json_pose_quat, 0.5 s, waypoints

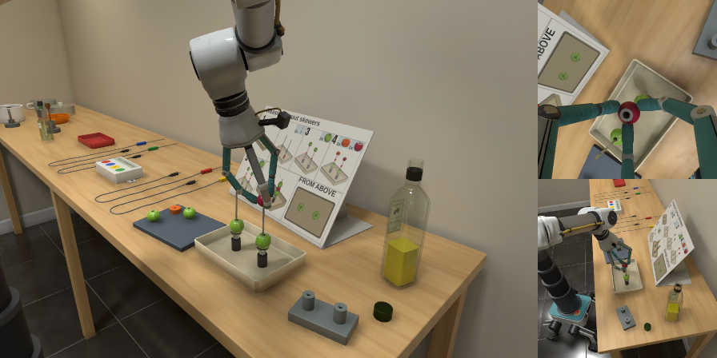R 523 -29 167, 32 15 -94, -85 -39 -35, 23, tips 0 -17 199, 17 10 199, -15 9 199. Camera 288 -672 474, 33 87 -36, 93 -36 0
{"arm": {"position": [0.523, -0.029, 0.167], "rotation": [0.151, -0.829, 0.529, -0.097], "gripper": 0.023, "thumb": [0.000, -0.017, 0.199], "index": [0.017, 0.010, 0.199], "middle": [-0.015, 0.009, 0.199]}}

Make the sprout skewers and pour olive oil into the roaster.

{"arm": {"position": [0.523, -0.027, 0.106], "rotation": [0.152, -0.829, 0.529, -0.098], "gripper": 0.008, "thumb": [0.000, -0.013, 0.198], "index": [0.009, 0.006, 0.197], "middle": [-0.008, 0.006, 0.197]}}
